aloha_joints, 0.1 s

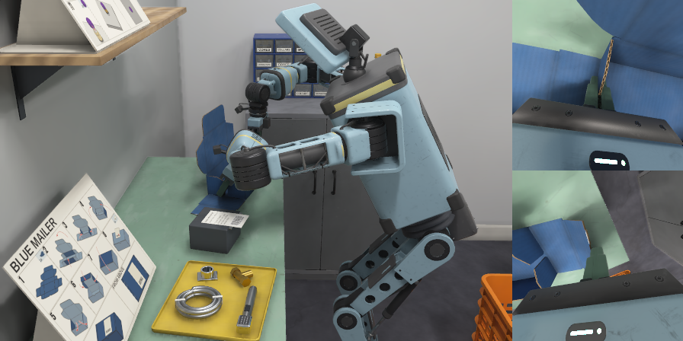R joints 130 49 -106 112 94 -82 67, 476 -240 68, 0 -2 -100, -10 -99 2, 0. L joints 110 34 -96 116 48 -78 81, 528 101 19, 51 -6 -86, -12 -99 0, 3. Torso joints 383. Base. Camera 63 1674 751, 20 -91 -37, -98 -21 0
[1.918, 0.592, -1.669, 2.023, 0.842, -1.355, 1.418, 0.02, 2.271, 0.863, -1.845, 1.948, 1.641, -1.428, 1.162, 0.00, 0.383, 0.000, 0.000, 0.000]

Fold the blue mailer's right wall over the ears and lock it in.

[1.902, 0.594, -1.684, 2.016, 0.811, -1.338, 1.421, 0.00, 2.234, 0.911, -1.861, 1.949, 1.600, -1.399, 1.120, 0.00, 0.382, 0.000, 0.000, 0.000]
